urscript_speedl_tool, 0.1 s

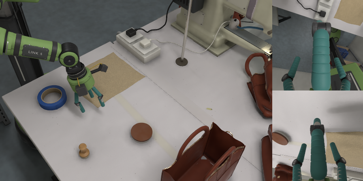R -167 870 709, 23 97 -9, -91 25 33, 74. L -41 523 1188, 0 100 0, -9 0 -100, 102. Camera 935, 0 75 66, 100 1 0

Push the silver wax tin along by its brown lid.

speedl(in_tool([0.027, -0.227, 0.089, 0.59, 0.04, 0.08]), a=5) # right
rq_move(70) # right
speedl(in_tool([0.000, 0.000, 0.000, 0.00, 0.00, 0.00]), a=5) # left
rq_move(0) # left
